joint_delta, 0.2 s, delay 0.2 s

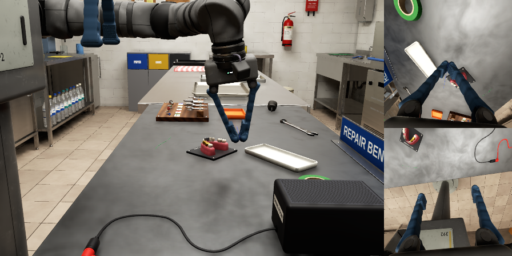R joints 109 33 -73 125 -106 127 -130, 327 -94 263, 0 0 -100, 5 -100 0, 124. L joints 88 6 -88 77 -142 116 -59, 585 -24 70, 16 12 -98, -99 1 -16, 0. Camera 523 -754 273, -5 97 -25, 100 5 1

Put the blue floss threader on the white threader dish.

L499465501359497452628500
